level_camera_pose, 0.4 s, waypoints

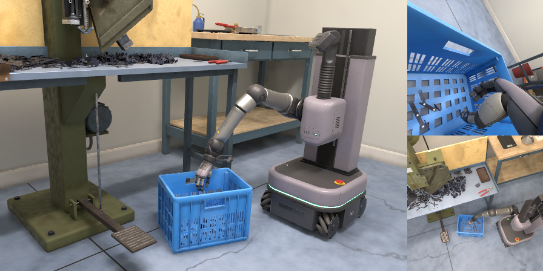R 32 679 1511, 1 99 14, -56 12 -82, 30, tips 13 18 104, 20 61 105, 5 60 105, -9 34 55. Camera 903, 1 28 96, 100 -4 0
R508670628501599514444512418030t500500500i500500500m500500500r500500500

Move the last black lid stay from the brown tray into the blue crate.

R508645628501599515444513418029t500501500i501500500r500500499
